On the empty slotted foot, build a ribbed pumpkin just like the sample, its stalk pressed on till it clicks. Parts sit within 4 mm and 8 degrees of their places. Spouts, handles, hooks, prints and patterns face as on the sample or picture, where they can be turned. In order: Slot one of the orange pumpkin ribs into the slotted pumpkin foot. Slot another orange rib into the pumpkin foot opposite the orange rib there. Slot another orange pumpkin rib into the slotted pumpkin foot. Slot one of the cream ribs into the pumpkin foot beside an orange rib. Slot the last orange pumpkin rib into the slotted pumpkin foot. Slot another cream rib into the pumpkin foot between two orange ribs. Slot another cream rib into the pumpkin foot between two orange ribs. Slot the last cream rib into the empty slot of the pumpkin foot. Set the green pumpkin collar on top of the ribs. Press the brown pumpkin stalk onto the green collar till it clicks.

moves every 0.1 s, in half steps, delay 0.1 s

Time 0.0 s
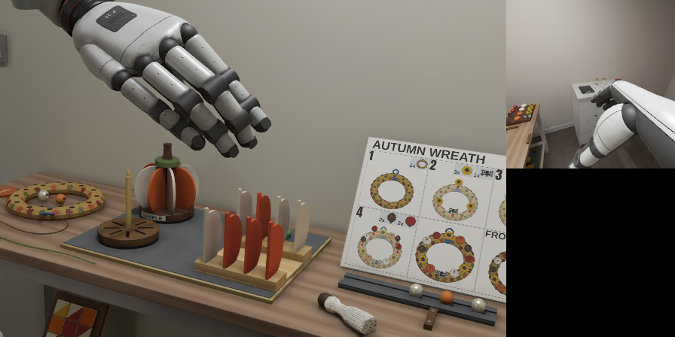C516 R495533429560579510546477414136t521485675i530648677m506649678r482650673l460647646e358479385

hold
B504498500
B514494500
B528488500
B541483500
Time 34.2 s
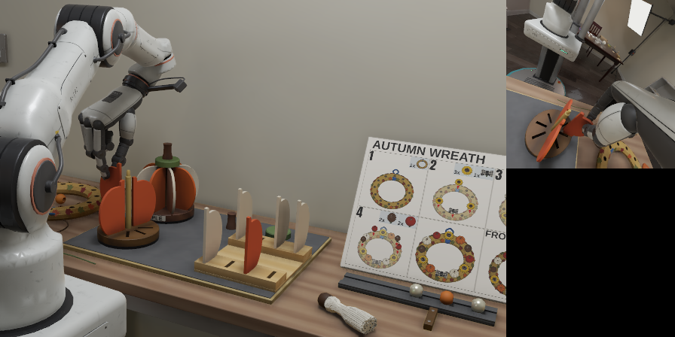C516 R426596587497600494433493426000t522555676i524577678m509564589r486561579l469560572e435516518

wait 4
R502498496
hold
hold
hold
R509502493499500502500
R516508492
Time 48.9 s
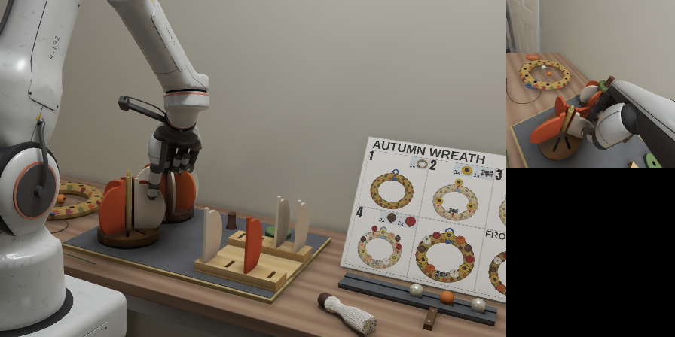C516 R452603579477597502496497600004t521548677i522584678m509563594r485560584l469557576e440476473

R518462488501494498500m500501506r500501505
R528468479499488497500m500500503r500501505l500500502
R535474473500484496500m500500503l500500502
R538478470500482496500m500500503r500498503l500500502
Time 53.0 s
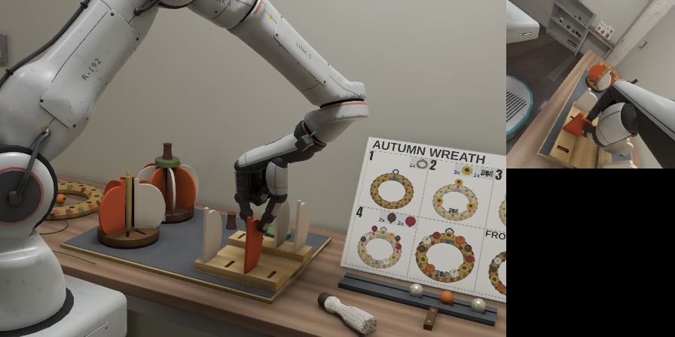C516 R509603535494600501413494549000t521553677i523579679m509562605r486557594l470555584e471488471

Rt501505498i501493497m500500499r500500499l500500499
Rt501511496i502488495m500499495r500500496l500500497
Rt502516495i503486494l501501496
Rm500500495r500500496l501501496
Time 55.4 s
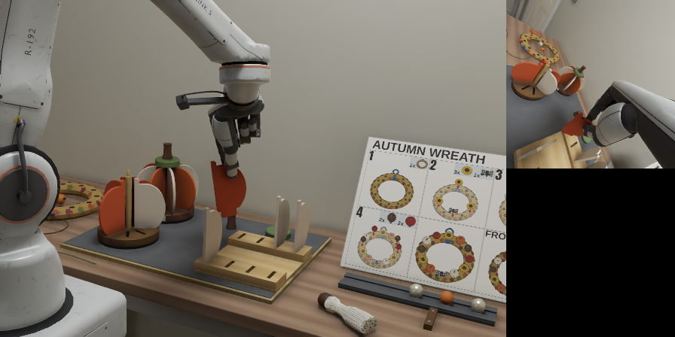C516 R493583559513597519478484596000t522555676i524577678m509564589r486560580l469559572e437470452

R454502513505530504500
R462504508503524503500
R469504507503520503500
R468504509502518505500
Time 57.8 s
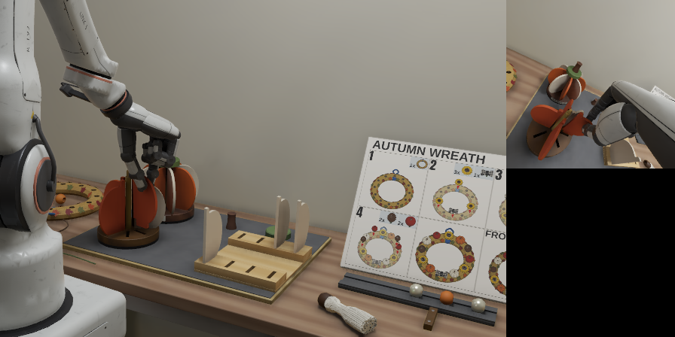C516 R450596568504600505567494574000t522555676i524577678m509564589r486561579l469559572e426470456

hold
hold
R501500498502502501500
hold
R501498498500500500500
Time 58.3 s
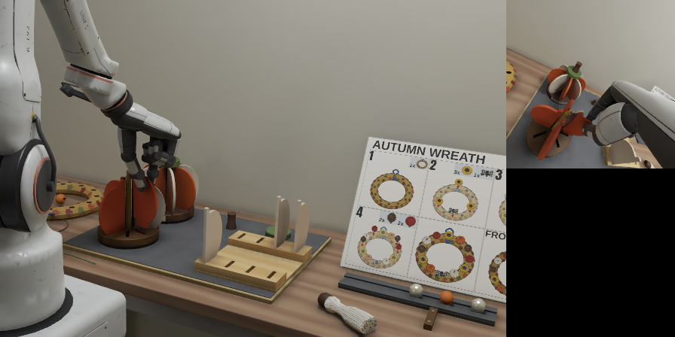C516 R450596568503600505567494574000t522555676i524577678m509564589r486561579l469559572e426470456

R501498498
hold
hold
hold
R497502503497502501500
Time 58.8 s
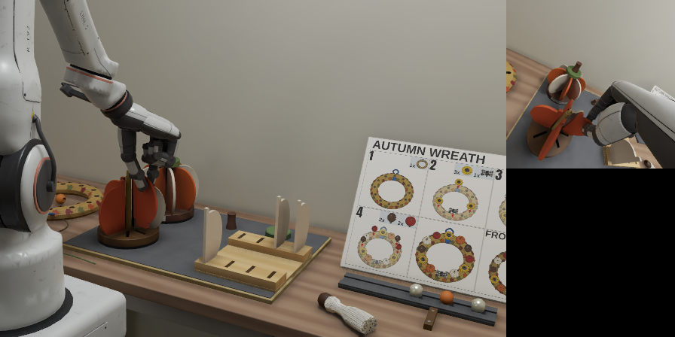C516 R450596568503600505567494574000t522555676i524577678m509564589r486561579l469559572e426470456

R491508505
R491510505497502501500
R496510500
R500508500
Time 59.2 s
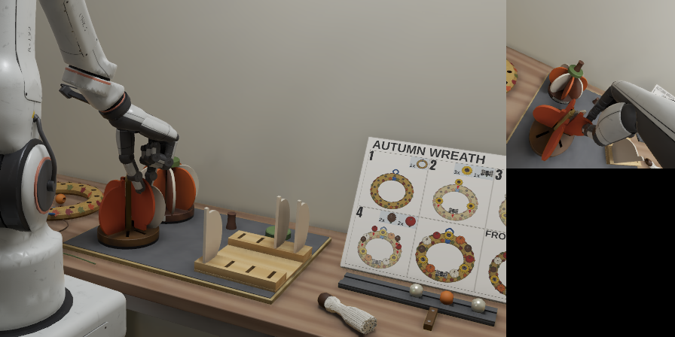C516 R449598569503600503568496573000t522555676i524577678m509564589r486561579l469559572e426470459

R501510498
R501514498
R501520498
R501518498
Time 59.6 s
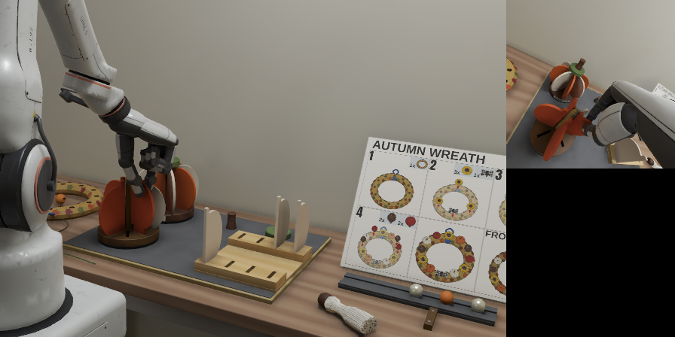C516 R448601569503600503568496573000t522555676i524577678m509564589r486561579l469559572e426471461

R501512498
hold
hold
hold
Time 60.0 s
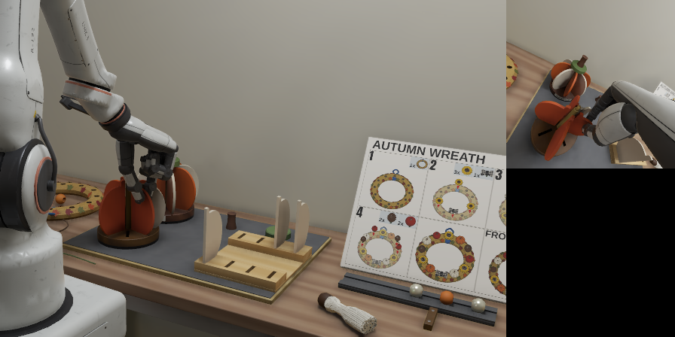C516 R448604569503600503568496573000t522555676i524577678m509564589r486561579l469559572e426472463

Rt501507498i500493498
R501496498t500501500i500499500
Rt500499500i500501500
Rt500498500i500501500
Rt500498499i500502499
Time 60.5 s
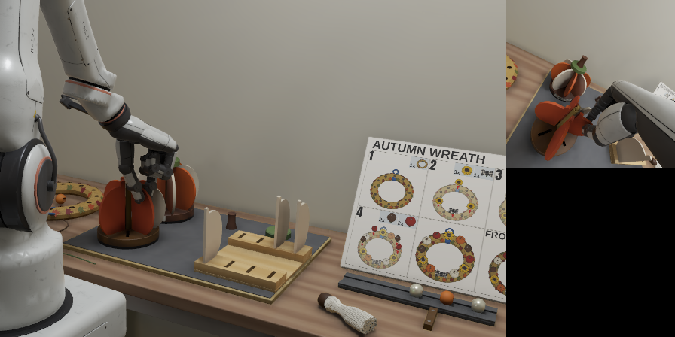C516 R448603569503600503568496573000t522554677i524578679m509564589r486561579l469559572e426471463

Rt501498500i500503500
Rt500495500i499506500m500498506r500500504l501497503
R501496498m500499506r500498505l500498504
R502484496m500498511r500497510l501497508
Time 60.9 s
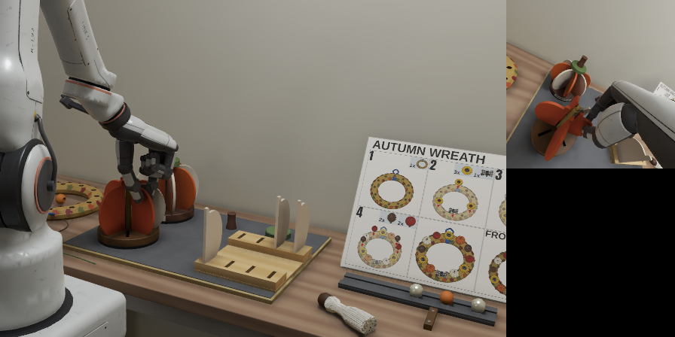C516 R448603569503600503568496573000t522551676i524582678m509564590r486561580l469559573e426471463

R502470496t500499500m500500506r500499506l500500505
R508464497500504500500m500501506r500500505l501499503
R520464499500510500500m500500503r500500503l501500502
R542456504499520497500m499500503l501500502
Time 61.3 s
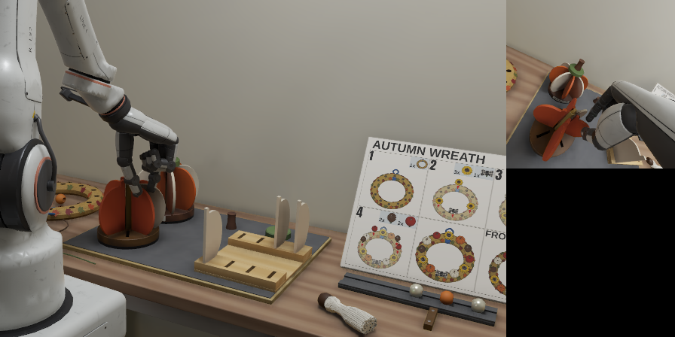C516 R449598569503600503569496572005t522548676i523585679m509562600r486559589l469557580e426471459

R562448508497532497500m499500503r500500503l500500502
R560456507496530498500m500500503r500500503l500500503
R547470506496524500500r500499502
R539478505494522500500
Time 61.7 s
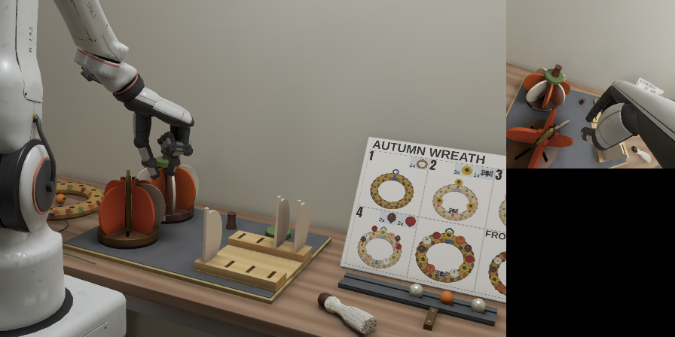C516 R460589571504600501581496558005t522548676i523585679m509562604r486558592l469556583e427471459

R539478505494520498500r500499501l501499501
R538482502494520498500
R536486502494518500500
R536488502494518500500
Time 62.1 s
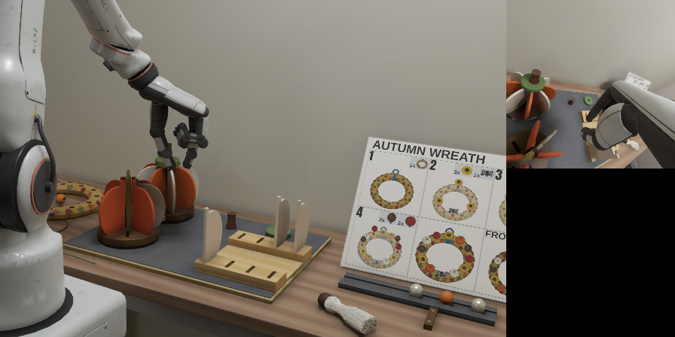C516 R468584572504600497589498545005t522548676i523585679m509562605r486557594l470555585e428472464

R539488501494520500500
R549488501491526501500
R564490502487532501500
R570498503487536501500
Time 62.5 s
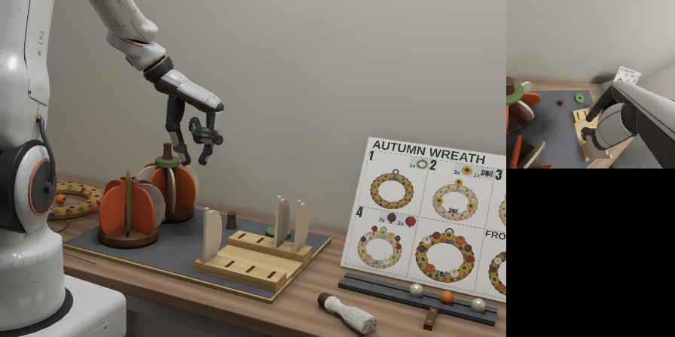C516 R477582573502600491595501530005t522548676i523585679m509562605r486557594l470555585e430474471

R574504500487536499500
R574508498488536497500
R575512496490536498500
R580516496493538497500
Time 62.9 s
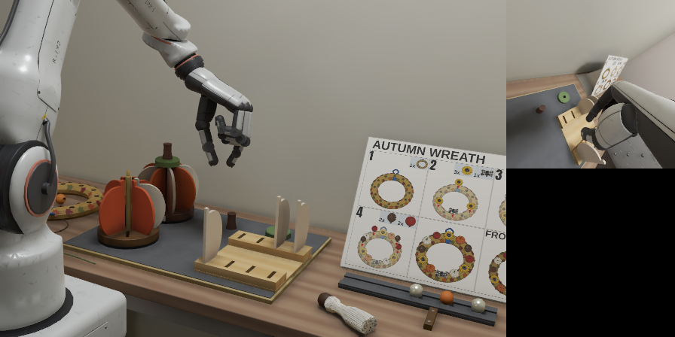C516 R492582573498598481600503503005t522548676i523585679m509562605r486557594l470555585e437482485

R582520495493538495500
R582524495496538494500
R583526493497536492500
R577526492499532491500
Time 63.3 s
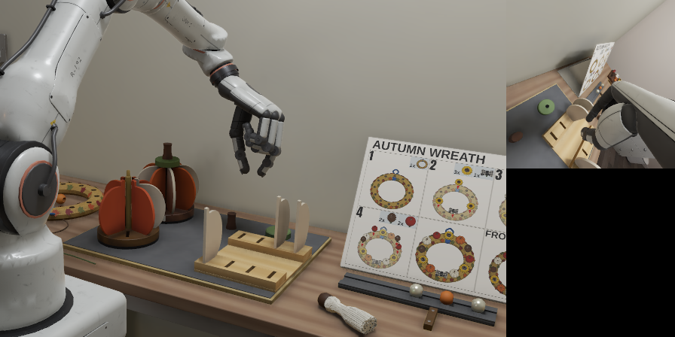C516 R509587573494597477596500473005t522548676i523585679m509562605r486557594l470555585e446494498

R568526493500528489500
R546522493501520492500
R529520492500512494500
R512510496
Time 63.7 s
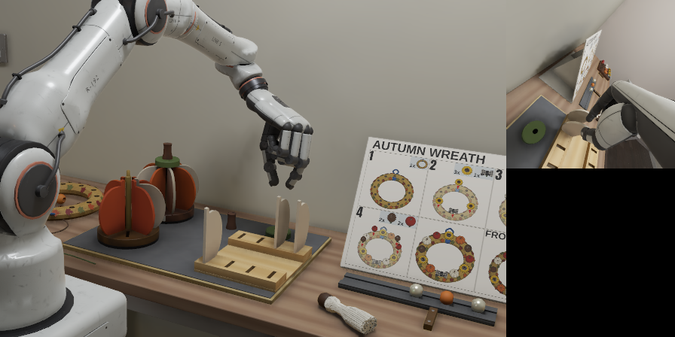C516 R524592572495597478588495453005t522548676i523585679m509562605r486557594l470555585e455505505

hold
hold
R499498497
hold
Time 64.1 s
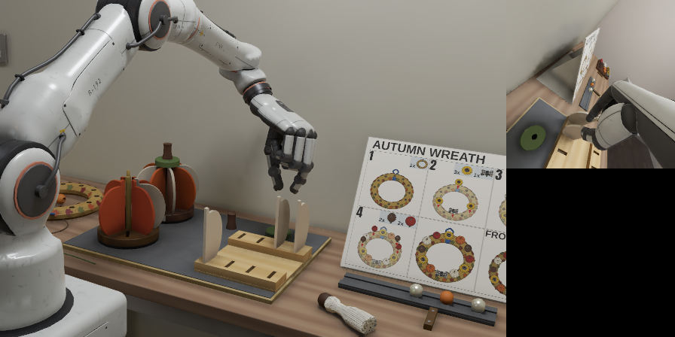C516 R526594572496598478587493452005t522548676i523585679m509562605r486557594l470555585e456506506

hold
R500510494
R500524489502500501500
R500536489
R497534490t500502500i500496499
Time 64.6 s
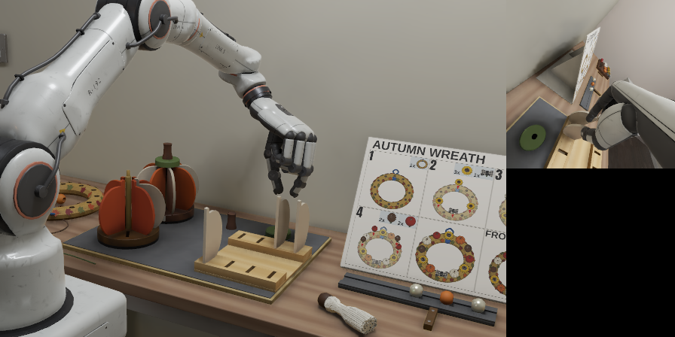C516 R526597571496598479587493452005t522548676i523585679m509562605r486557594l470555585e456506506

R497528492t500504500i500494500
R499516493
R500508496t499504500i500495500
Rt500504500i501494500
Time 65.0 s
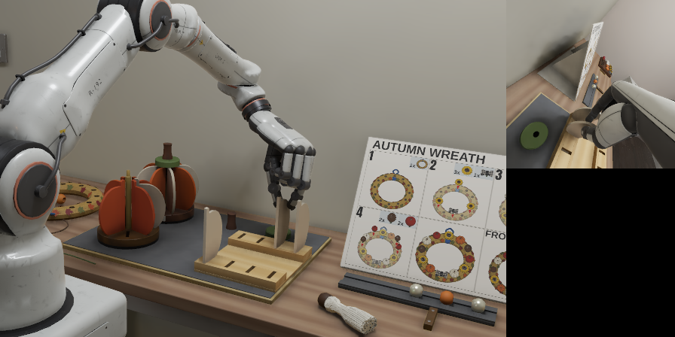C516 R525603569495598479587494452000t522551676i523580679m509562605r486557594l470555585e456507506

Ri501494500
R499500497t500501500i500497499
R499500497t500507497i501492496m500500498r500501497l500501498
Rt501513495i502488494m500499495r500500496l501500496
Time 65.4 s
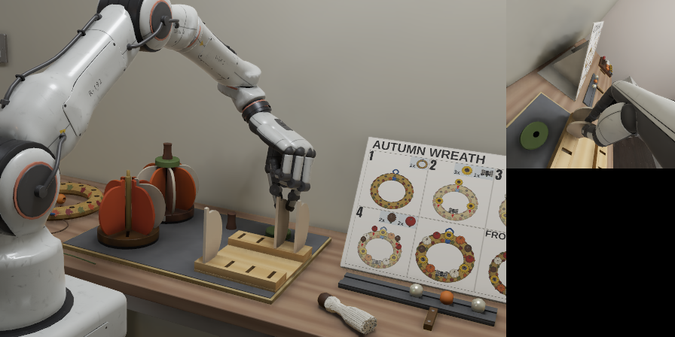C516 R526604569496598479587494452000t521552677i523577679m509562605r486557594l470555585e456507506

Rt502516494i503487494r500500496l501501496
Rt502515496i503486495m500500495r500500496l501501496
R499496497i503485495m500500495r500500496l501501496
R499484497t502513496i502484494r499500496
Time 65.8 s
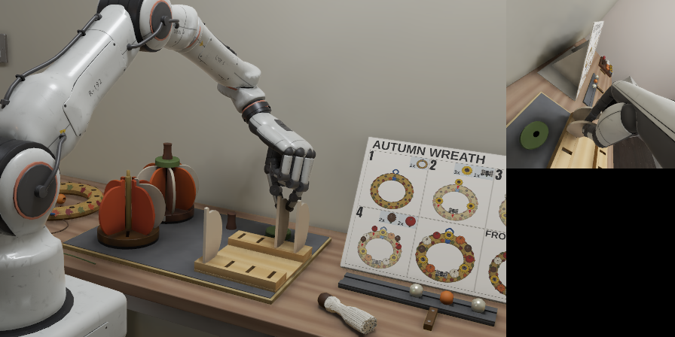C516 R525604569496598479587494452000t521555675i524577678m509561600r486557589l470556580e456507506

R498474499m500500496r499501496l500501497
R497468503500498500500m500500496r500501496l500500497
R489468506m500500496r500501496l500501497
R465464518498494499500m500500496r500501496l500501497
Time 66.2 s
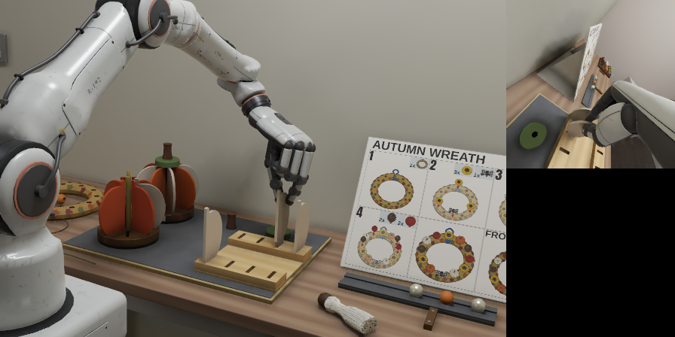C516 R525600570496598479588494452000t522555676i524576678m509562594r486558584l470557576e455505505

R442462532497490501500
R421456541499486502500m500501497r499502498l500501498
R415454543501486503500
R413454540503488503500
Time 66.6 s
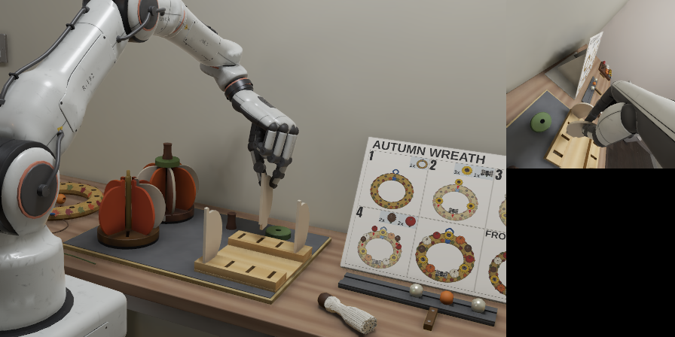C516 R514592576497597478591494459000t522554676i524576678m509562590r486559581l469558573e449503505

R413456540505488504500m500501499r500502499
R411454539506488502500
R410456537507488503500
R408460534507488505500
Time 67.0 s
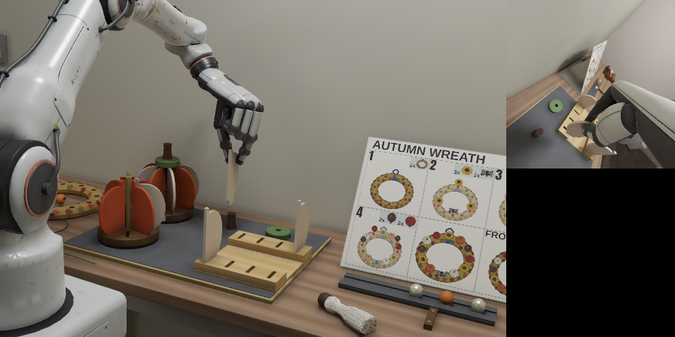C516 R494582585497598480594496467000t522554676i524576678m509564589r486561580l469559572e440499505

R407462531507488505500
R405466531509486506500
R402472529509486506500
R401480527509486506500
